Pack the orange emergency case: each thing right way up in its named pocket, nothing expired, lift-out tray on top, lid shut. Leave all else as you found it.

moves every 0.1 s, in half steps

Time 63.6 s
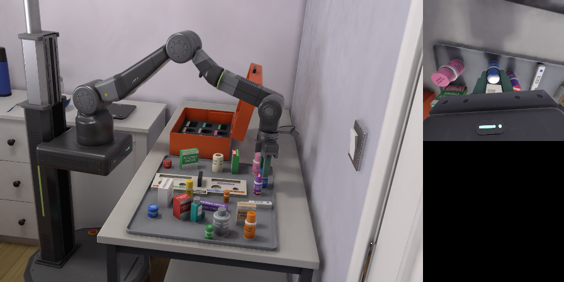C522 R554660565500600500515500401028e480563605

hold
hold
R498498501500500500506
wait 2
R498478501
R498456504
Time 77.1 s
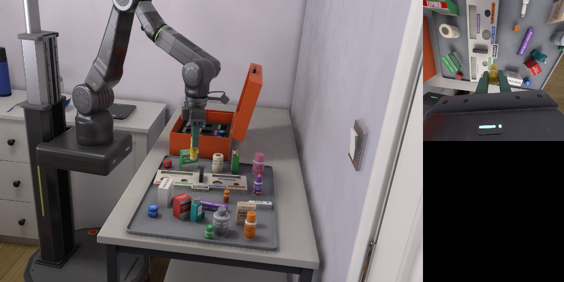C522 R495631557500600500515500401021e436526608

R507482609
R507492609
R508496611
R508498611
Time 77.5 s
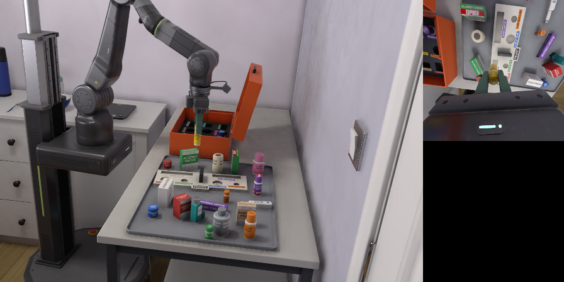C522 R497630577500600500515500401021e431521619

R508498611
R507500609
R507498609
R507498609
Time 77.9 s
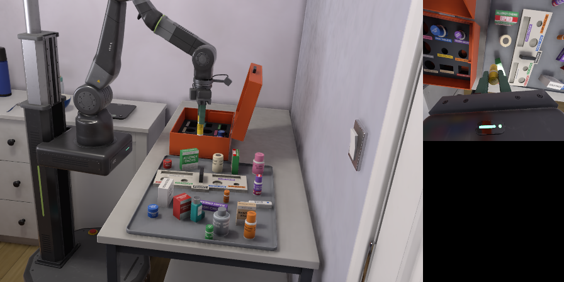C522 R499629604500600500515500401021e427519628

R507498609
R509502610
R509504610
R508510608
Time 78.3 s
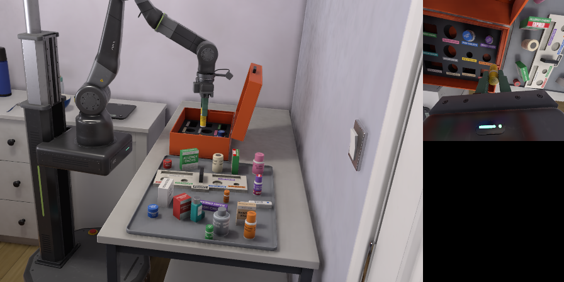C522 R501630627500600500515500401021e425518636

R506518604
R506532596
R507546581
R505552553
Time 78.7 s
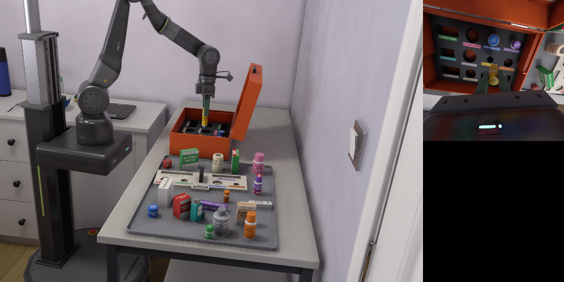C522 R502638647500600500516500401021e430520643

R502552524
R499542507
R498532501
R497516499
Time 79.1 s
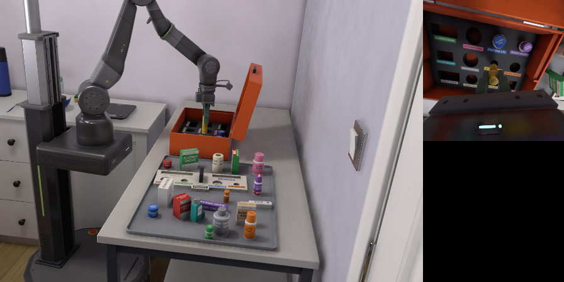C522 R503647649500600500515500401021e436523646

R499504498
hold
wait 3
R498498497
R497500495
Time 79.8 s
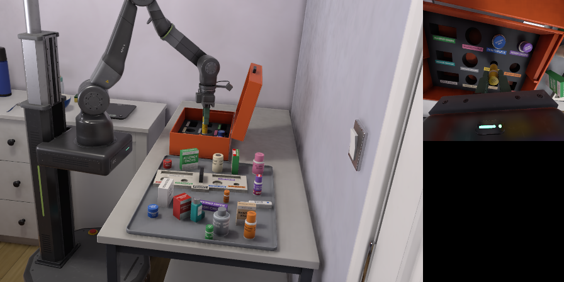C522 R503647648500600500516500401021e436523646

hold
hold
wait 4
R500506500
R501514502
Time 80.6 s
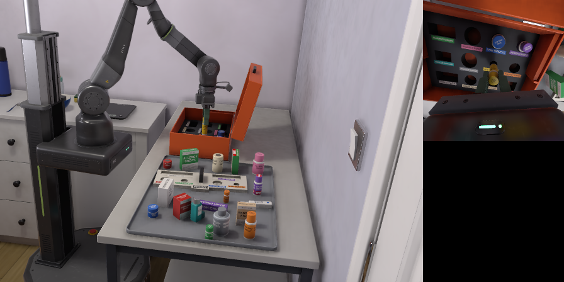C522 R503648648500600500516500401021e437523646

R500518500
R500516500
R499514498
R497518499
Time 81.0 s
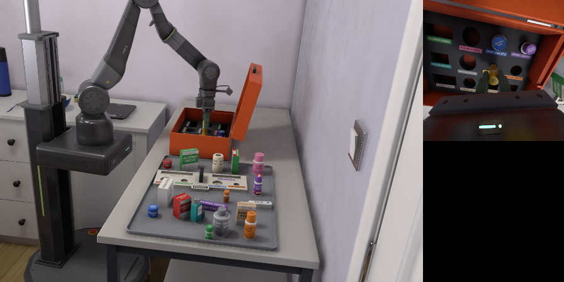C522 R503652648500600500516500401021e440525647

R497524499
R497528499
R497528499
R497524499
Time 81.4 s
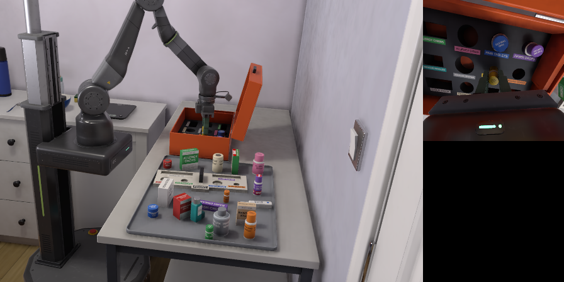C522 R503658648500600500516500401021e444527648

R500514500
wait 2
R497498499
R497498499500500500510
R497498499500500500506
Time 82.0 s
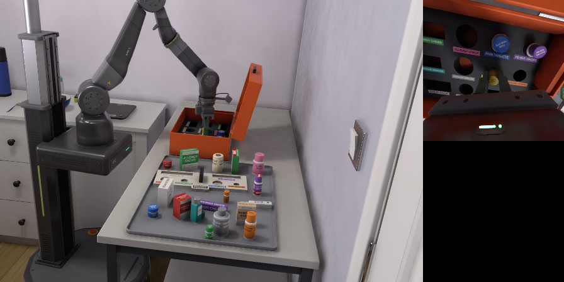C522 R503659648500600500516500401021e445528648

hold
hold
hold
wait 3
R499478498
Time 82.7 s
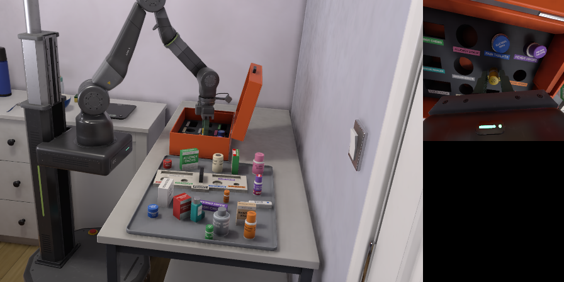C522 R503659648500600500516500401027e445528648

R499456498500500500523
R498428492
R498412480
R502410455
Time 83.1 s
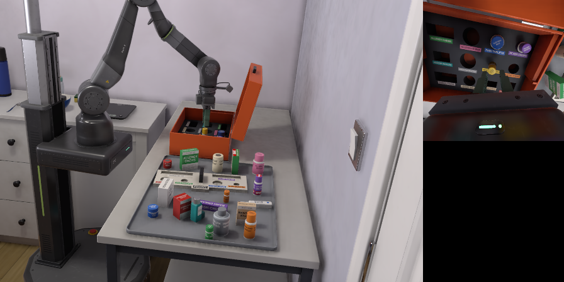C522 R503648647500600500516500401027e436523645

R504422431
R507442411
R507460399
R509476394
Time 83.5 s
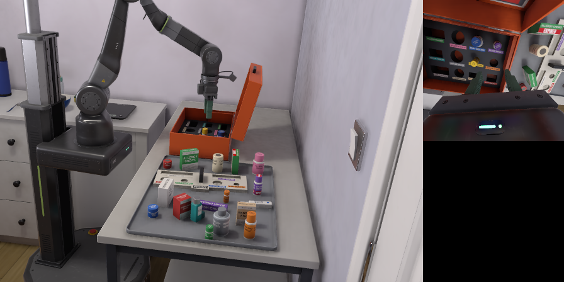C522 R505632629500600501516501401050e430520637

R508488392
R509496391
R508498389
R508498389
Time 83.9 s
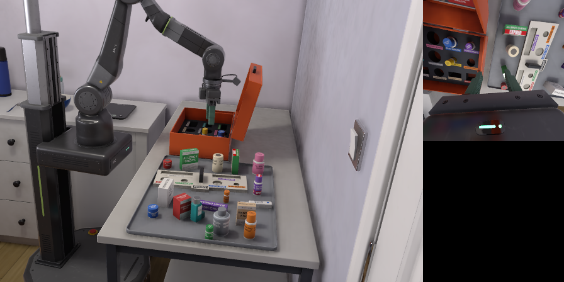C522 R507631605500600501516501401050e433521629

R508500389
R509500391
R509500391
R508500392
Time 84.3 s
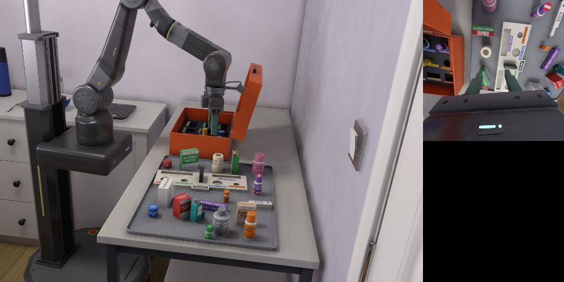C522 R509631581500600501516501401050e439525619

R507498390
R508498392
R508498392
R508500392
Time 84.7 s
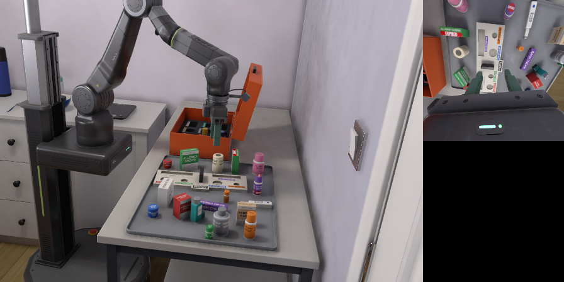C522 R511631558500600501516501401050e445530608

R509500391
R509498391
R508498392
R508500392
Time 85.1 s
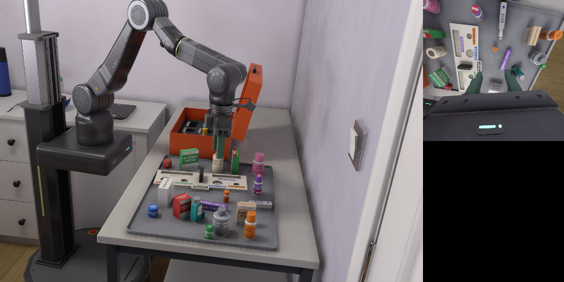C522 R513631534500600501516501401050e451539594

R509502394
R509506394
R509512394
R509522398
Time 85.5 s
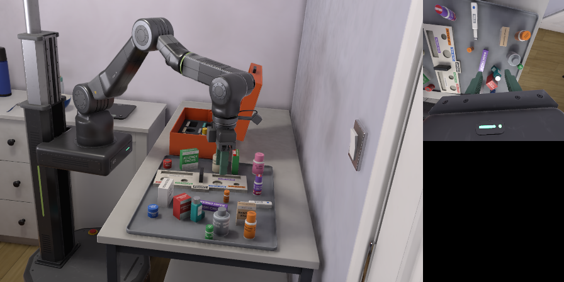C522 R516633510500600501516501401050e458554579

R508534408
R505546433
R502554460
R502546483
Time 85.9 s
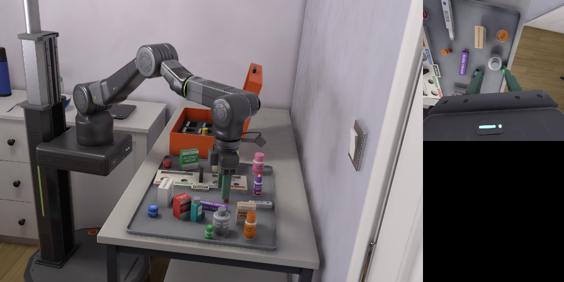C522 R517642494500600501516501401050e462570568

R500532496
R498514501
R498504504
hold
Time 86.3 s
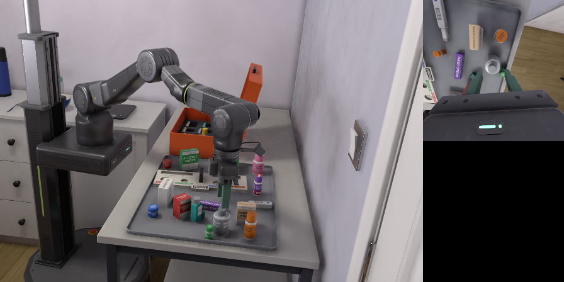C522 R517647494500600500516500401050e463572567

hold
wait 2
R499496505
hold
hold
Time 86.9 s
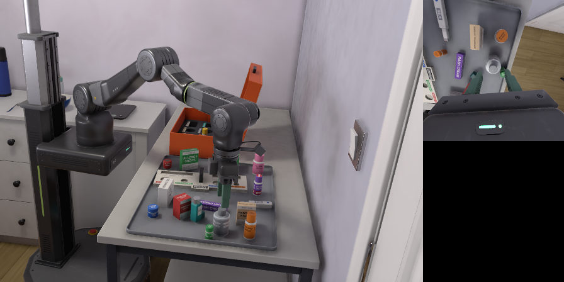C522 R517647494500600500516500401050e463571567

hold
R499512505
R499524505
R500532504
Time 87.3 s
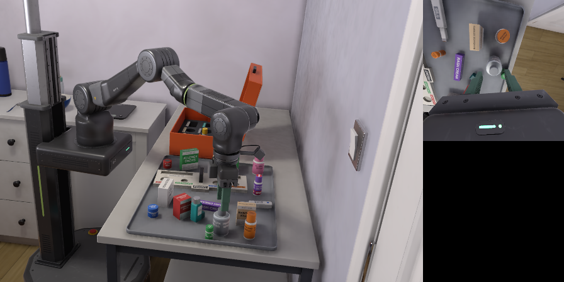C522 R517650494500600500516500401050e463572567

R499532503
R498530504
R498522504
R499510503
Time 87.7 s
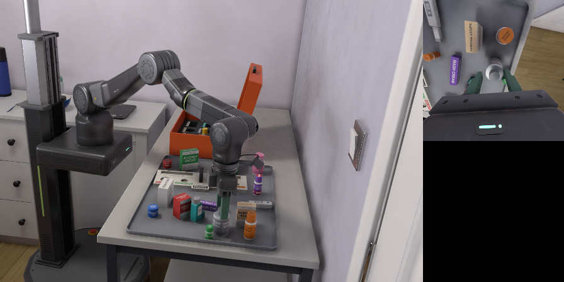C522 R517657495500600500516500401050e464574567

R499502503
hold
R498498501500500500496
hold
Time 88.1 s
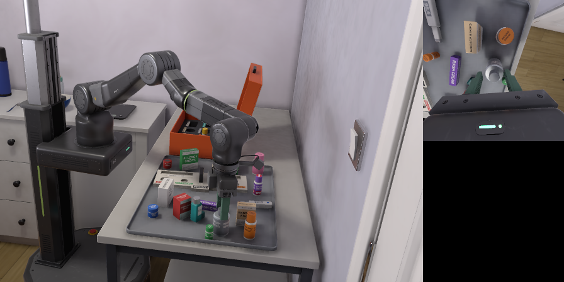C522 R517657495500600500516500401050e464574567

hold
hold
R499496503499500498496
hold
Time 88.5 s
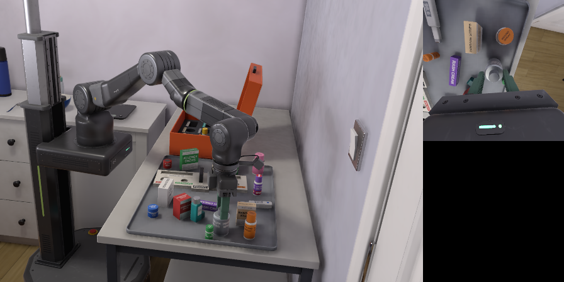C522 R517657494501600500516500401042e464574567

R498498504500500500496
hold
R498498501500500500496
hold
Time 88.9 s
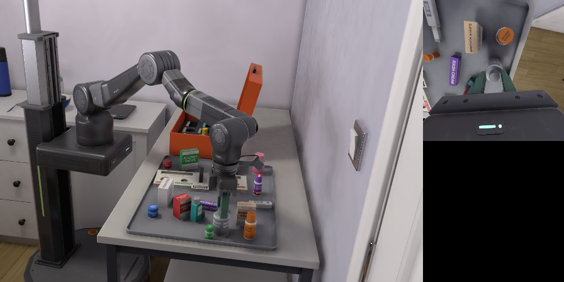C522 R517657494501600500516500401034e464574567

R499498503500500500496
hold
R499498503498500501496
R497496502
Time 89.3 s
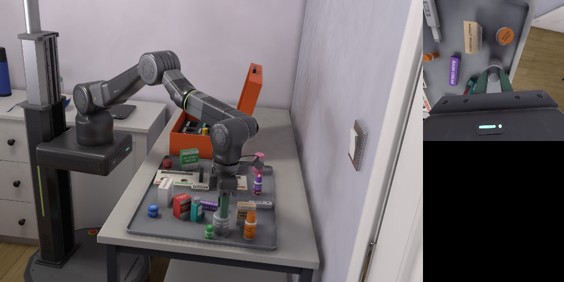C522 R517657495500600500516500401026e464574567

R498496504500500500496
hold
R498498501500500500496
hold
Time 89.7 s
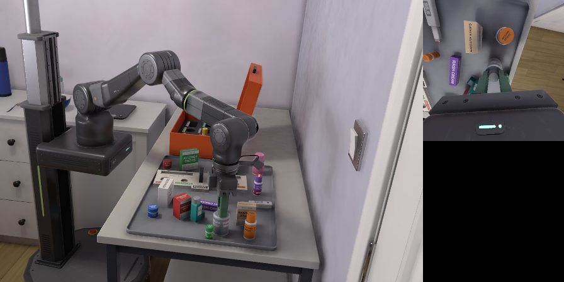C522 R517657494500600500516500401022e464574567

hold
R499498503
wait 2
R499478503
R498454504
R497424511
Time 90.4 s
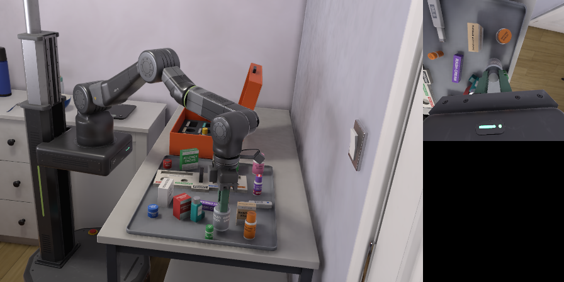C522 R517651495500600500515500401022e463572567

R497406523
R495404544
R494416566
R491432586
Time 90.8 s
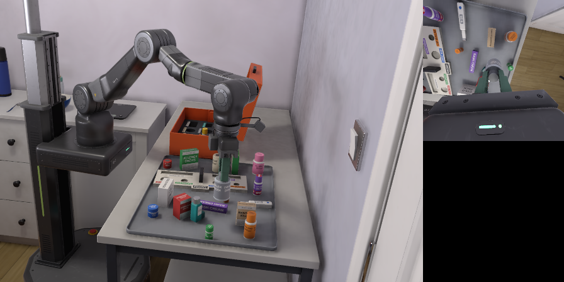C522 R516632505500600500515500401022e459559575

R491450597
R491470606
R491482609
R490490612
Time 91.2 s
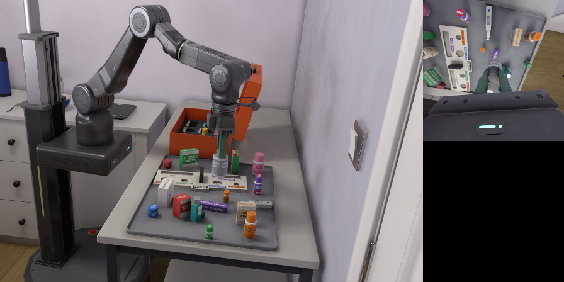C522 R515626528500600500515500401022e453543590

R490496612
R490498612
R492498611
R492498611
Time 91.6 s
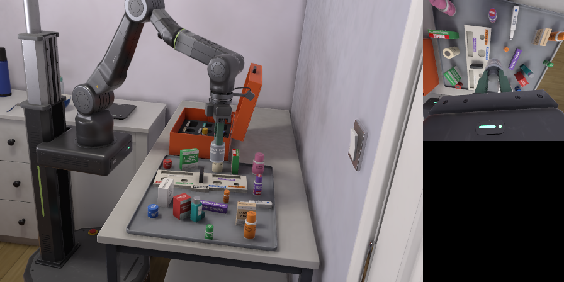C522 R513626551500600500515500401022e447533604

R490498612
R489496610
R489498610
R491498609
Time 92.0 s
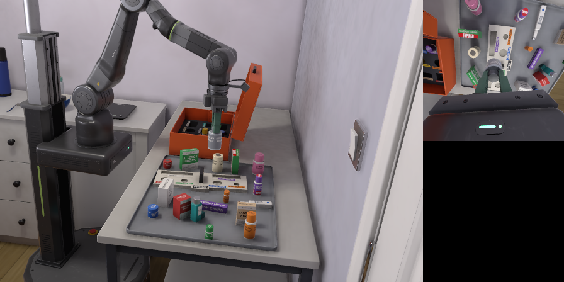C522 R511626575500600500515500401022e440526616

R492498611
R492498611
R491498609
R489498610
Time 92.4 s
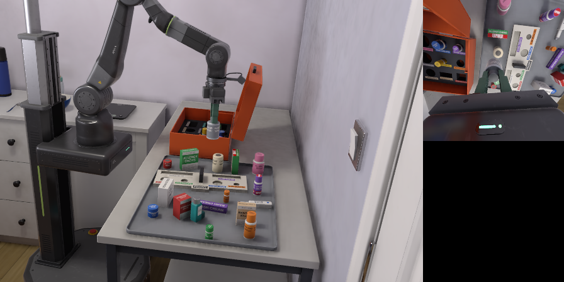C522 R509626599500600500515500401022e435522626

R489498610
R491498609
R491498609
R491498609
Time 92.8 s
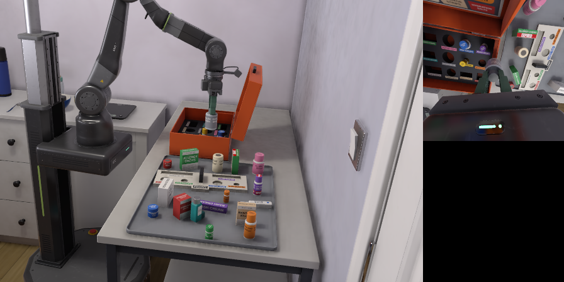C522 R508626623500600499515499401022e430520634

R491500609
R491502609502500499500
R490504607
R490510607
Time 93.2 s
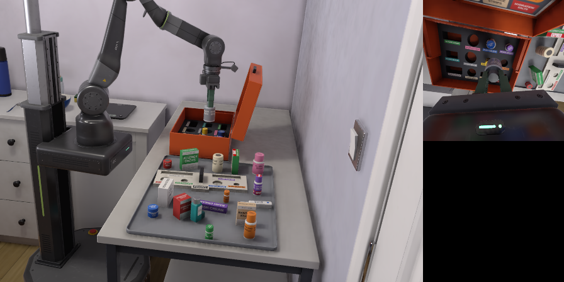C522 R506627646500600500515500401022e427519641

R490518604
R493532596
R494544582
R496550553
